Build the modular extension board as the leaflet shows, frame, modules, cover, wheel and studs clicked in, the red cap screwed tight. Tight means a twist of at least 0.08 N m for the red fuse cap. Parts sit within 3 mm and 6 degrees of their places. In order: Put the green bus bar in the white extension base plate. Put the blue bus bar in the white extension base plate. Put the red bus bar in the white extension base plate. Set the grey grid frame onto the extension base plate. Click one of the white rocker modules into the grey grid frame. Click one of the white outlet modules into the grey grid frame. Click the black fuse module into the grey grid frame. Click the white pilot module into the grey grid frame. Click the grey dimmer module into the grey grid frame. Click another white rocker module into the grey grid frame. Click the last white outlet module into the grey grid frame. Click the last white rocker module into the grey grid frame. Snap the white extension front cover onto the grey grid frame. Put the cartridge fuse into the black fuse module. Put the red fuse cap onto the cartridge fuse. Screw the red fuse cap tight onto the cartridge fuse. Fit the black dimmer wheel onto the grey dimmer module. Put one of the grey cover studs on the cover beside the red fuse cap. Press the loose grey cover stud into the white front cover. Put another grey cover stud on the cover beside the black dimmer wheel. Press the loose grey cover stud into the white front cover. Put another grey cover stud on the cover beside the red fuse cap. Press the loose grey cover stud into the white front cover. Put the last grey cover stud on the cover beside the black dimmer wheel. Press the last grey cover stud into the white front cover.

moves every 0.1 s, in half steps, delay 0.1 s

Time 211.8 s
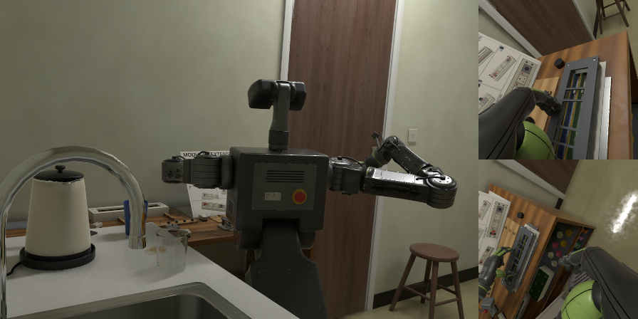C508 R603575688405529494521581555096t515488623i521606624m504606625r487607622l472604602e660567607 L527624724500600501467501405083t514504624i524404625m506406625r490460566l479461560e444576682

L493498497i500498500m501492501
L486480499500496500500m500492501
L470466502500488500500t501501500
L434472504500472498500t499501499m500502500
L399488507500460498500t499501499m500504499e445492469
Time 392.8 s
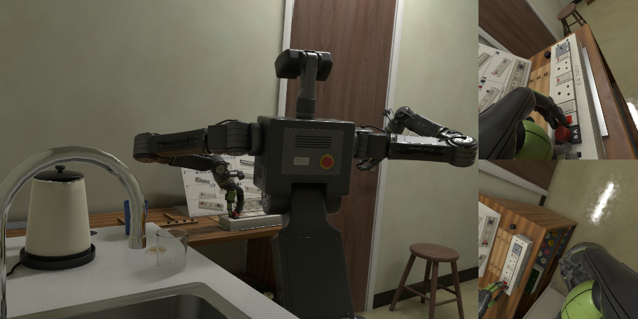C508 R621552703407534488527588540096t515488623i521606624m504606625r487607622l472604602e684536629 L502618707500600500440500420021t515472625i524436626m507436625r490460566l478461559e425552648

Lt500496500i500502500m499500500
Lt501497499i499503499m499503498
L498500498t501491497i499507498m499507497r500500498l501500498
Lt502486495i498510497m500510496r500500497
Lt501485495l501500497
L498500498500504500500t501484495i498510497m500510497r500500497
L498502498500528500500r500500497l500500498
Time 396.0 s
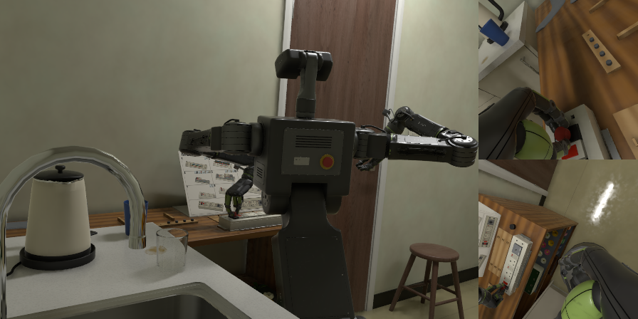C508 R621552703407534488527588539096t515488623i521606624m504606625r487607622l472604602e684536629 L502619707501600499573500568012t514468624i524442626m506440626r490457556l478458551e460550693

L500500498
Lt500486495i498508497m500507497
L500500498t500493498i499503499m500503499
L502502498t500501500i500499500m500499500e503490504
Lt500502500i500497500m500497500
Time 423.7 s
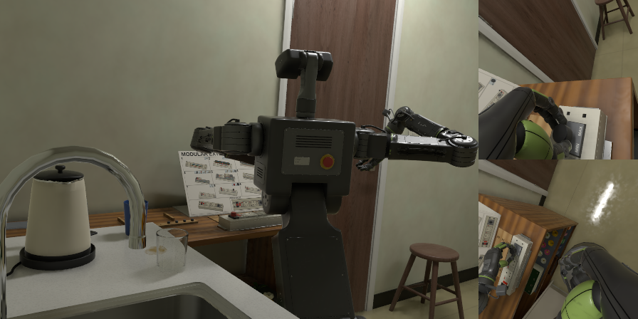C508 R621552703407534488527588539096t515488623i521606624m504606625r487607622l472604602e684536629 L550616738501600501470501404020t515471624i524436625m506435626r490457556l478458551e470548698

L498516498
L498518498
L498518498
L498518498
L498522498t502476492i498508498m499513495
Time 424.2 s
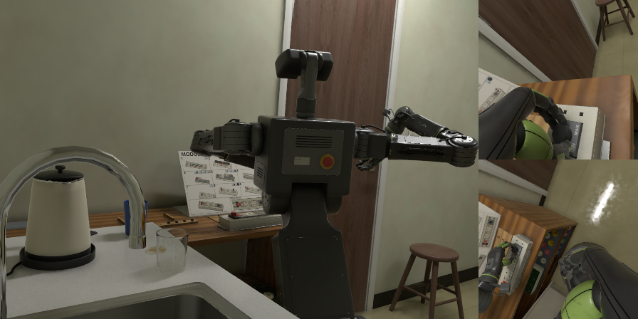C508 R621552703407534488527588540096t515488623i521606624m504606625r487607622l472604602e684536629 L550619738501600502470502405020t515471624i524437624m506436625r490457556l478458551e470551698

L497522496t502473491i498509498m499514495
Lt504471489i498512496m499515494
L496520499t504471489
hold
L496518499t503478493i499509498m500512496
L496510499t501492498i499503499m500504499
L496500499t500501500i500499500m500499500
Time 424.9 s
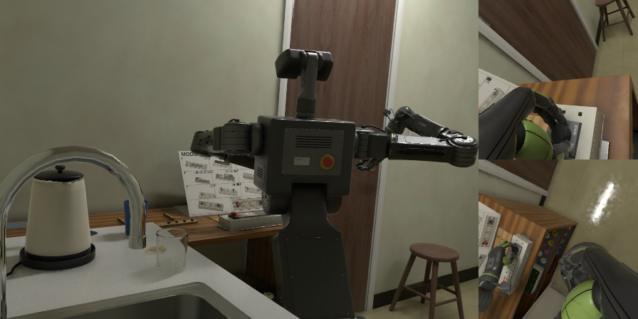C508 R621552702407534488527588540096t515488623i521606624m504606625r487607622l472604602e684536629 L550620738501600502470502405019t514471623i524437624m505436625r490457556l478458551e470551698

L496496499t500503500i500497500m500497500
L496492499t500505500i500495500m500495500
L496476499t500506500i500492500m500493500r500500503l500502504
L497462496i500494501m501495500r500501503l500501503e499472504
L499460496t501503501r500502507l501502506
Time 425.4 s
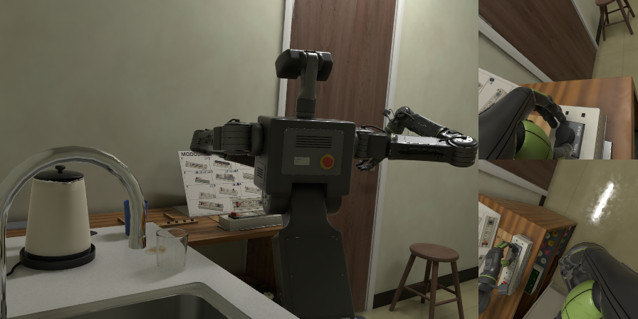C508 R621552703407534488527588539096t515488623i521606624m504606625r487607622l472604602e684536629 L550616738501600501470502404032t514477624i524430624m505429625r490457557l478459552e469550698

L500468498r500501503
L500480498l500500503
L498492498r500500502l500500502
Ll500500502
hold
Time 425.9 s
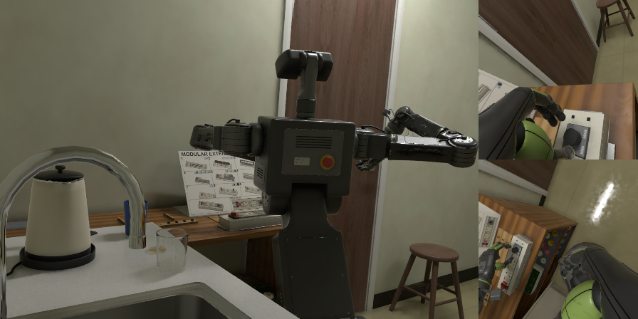C508 R621552703407534488527588539096t515488623i521606624m504606625r487607622l472604602e684537629 L550611738501600501470501404036t515479624i524428625m506428625r490459562l478460557e469545698

Lr500500502
Lt500503501i499495501m500504498l501500501
Lt500513502i497484502m499517487r500501501
Lt500525501i496476501m499525471r500501501l500501501
Lt500529498i495476498m500524456r500501501
Lt500521496i494482496m501513466
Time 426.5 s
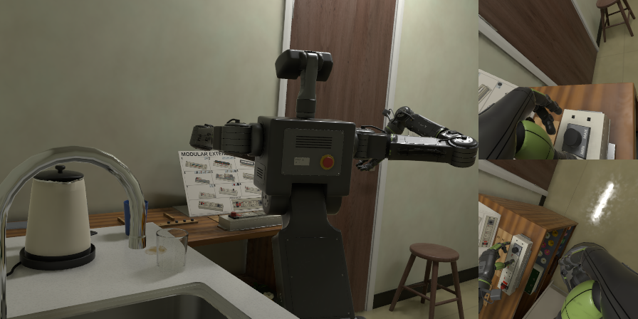C508 R621552703407534488527588539096t515488623i521606624m504606625r487607622l472604602e684537629 L550611738501600501470501404053t515496627i521408627m505449605r490460565l479461560e469545698

Lt500511497
Lm500501494
Lm500500495
hold
Li500499500m500499498
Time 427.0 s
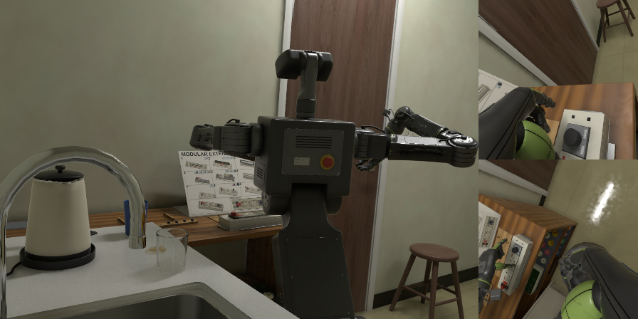C508 R621552703407534488527588539096t515488623i521606624m504606625r487607622l472604602e684537629 L550611738501600501470501404071t515512623i515395624m506457575r490460565l478461560e469545698

hold
hold
L474492493500490500500t500495502i499510502
L446488486500476500500t500488502i499512502
L414492477502462500500t500489501i500512501e449496475
L391504471502452500500t500488500i500511494e441502466
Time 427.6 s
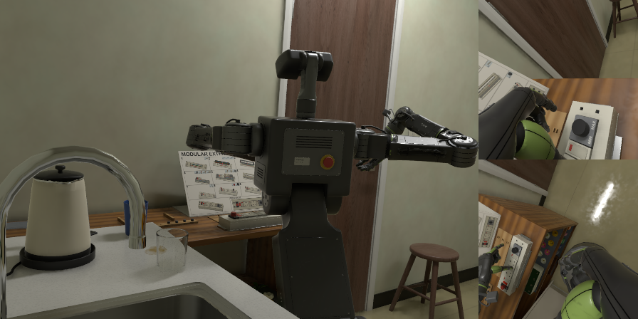C508 R621552703407534488527588539096t515488623i521606624m504606625r487607622l472604602e684537629 L543610736501600502482502402061t515506624i515404626m506456575r490460565l478461560e465545696

L378508470500448500500i500511490e433506458
L376508468500446500500t500496499i501513483e436510453
L376508468500444500500t500499497i501511487e440508450
L376510468500444500500t501495493i502510492e441506446
L374510469498446502500t501489485i501510498e445504443
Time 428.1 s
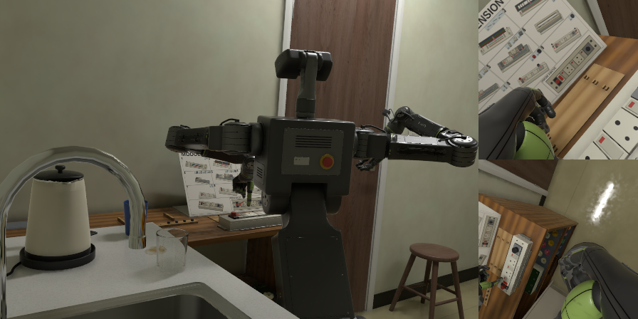C508 R621552703407534488527588539096t515488623i521606624m504606625r487607622l472604602e684536629 L511612728501600503531503405041t515496624i516424609m506456575r490460565l478461560e448547684

L374508470498446502500t501489484i501505500e448504440
L376508470500444502500t500491488i500505500e452502440
L376510468500446502500t500491494i500505500e456498437
L376510468500446502500t501490498
L381514471500448500500t500496499i500502499
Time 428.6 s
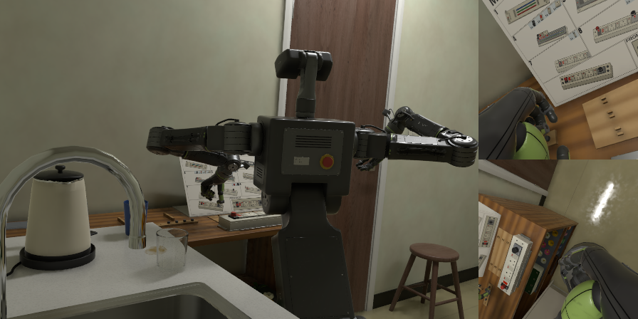C508 R621552703407534488527588539096t515488623i521606624m504606625r487607622l472604602e684536629 L477615720498600502573503431020t516480607i517433608m506456574r490460565l478461560e433547668

L407536479500458500500t500495498i501506497m500500498r500499499l501499498
L438558485498472502500t500498500i500501500m501500500r500500501l501500500
L470560493t501497501i500500501m500500501e504520501
L492548499500496500500t501499501i500499501m500500501l500500501e508516509
L500526500t501494498i501506498m500500498r500499498l500500499
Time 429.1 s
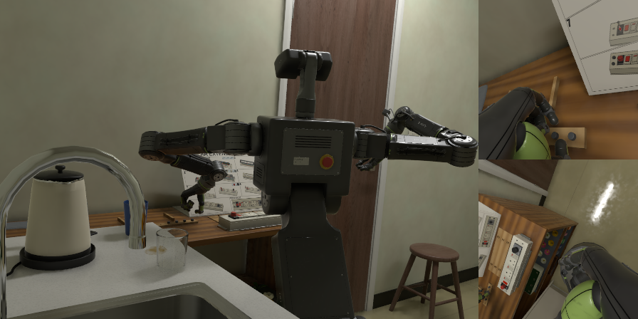C508 R621552703407534488527588540096t515488623i521606624m504606625r487607622l472604602e684536629 L459626715497600501589503454012t517473607i518436608m506456574r490460566l479461560e429551658

L502508498t500498500i500499500m500500499r500499500l500499500
Lm500500501
Li499496501l500500501
L500502500m500500501
L500514502500502502500
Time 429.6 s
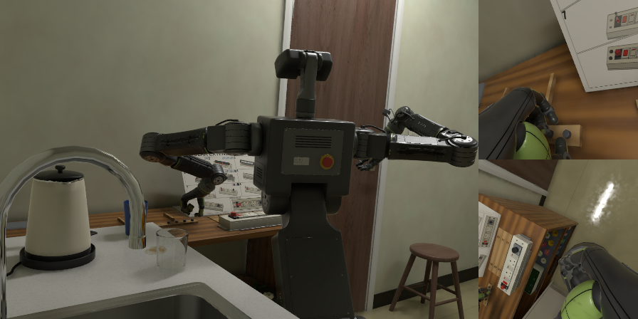C508 R621552703407534488527588540096t515488623i521606624m504606625r487607622l472604602e684537629 L460629715497600501589503454010t517471607i518435608m506457575r490459566l479461560e429552658

L498526502
L500526500
L500520500
L500512498
L498504498
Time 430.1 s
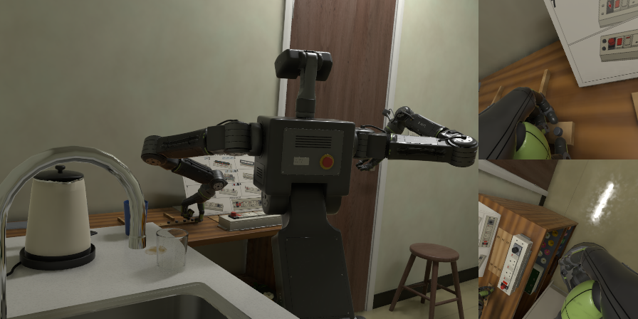C508 R621552703407534488527588540096t515488623i521606624m504606625r487607622l472604602e684537629 L460634716496600502588504453010t517471606i517435608m506457574r490459566l479461560e431555660

hold
hold
Lt501496501i501505500
hold
hold
Lt500497500i500505500
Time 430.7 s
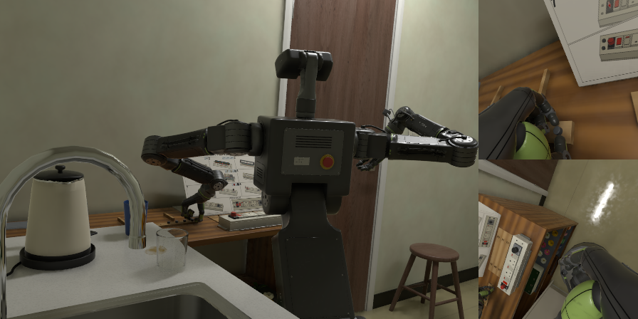C508 R621552702407534488527588540096t515488623i521606624m504606625r487607622l472604602e684536629 L460634716496600502588504453005t518468606i518439608m506457574r490459566l479461560e431555660

Li500505500
hold
Lt500502500i500501500
Lt500499499i500502499m500500499r500500499l500500499
Lt501497498i501503498m500500497r500500497l500500497
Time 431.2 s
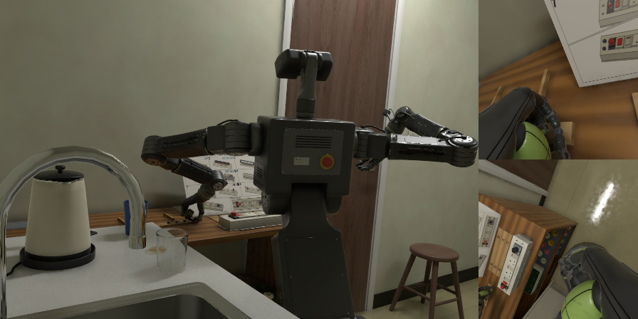C508 R621552703407534488527588540096t515488623i521606624m504606625r487607622l472604602e684537629 L460634716496600502588504454002t517467606i518443607m506457574r490459566l479461560e431555660

Lt501495498i501504498l501500497
Lm500500497r499500497
Lt500495499i501506498m500500497r499500497l501499497
Lm500500497
Lm500500497r500500497
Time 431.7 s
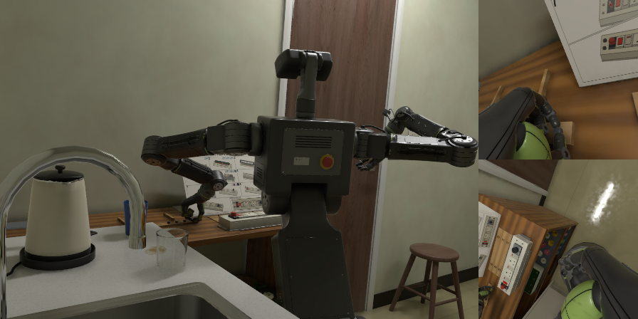C508 R621552702407534488527588540096t515488623i521606624m504606625r487607622l472604602e684537629 L460634716496600502588504454001t518465605i519443607m506457570r490459562l479460556e431555660

Lt500495498m500500497r500499497l500500498
hold
Lm500500497r500499497l500500498
L500500500
L500492500m500500497r500499498l500499498
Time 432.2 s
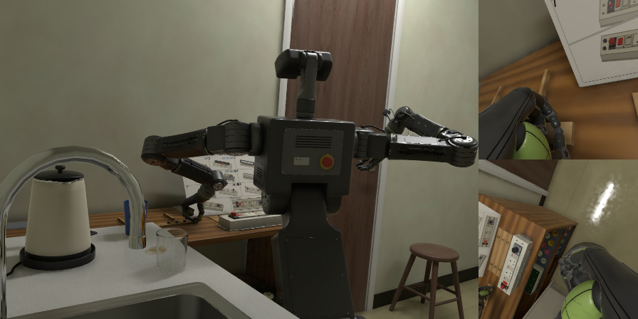C508 R621552702407534488527588540096t515488623i521606624m504606625r487607622l472604602e684537629 L460634716496600502589504454001t518465606i519443607m507456566r490459558l479460553e431555660

L500480498
L498458498
L500438498m500499499r500499499l500499499e491470494
L506422497500502500500e488462492
L517418495500506500500e491462496
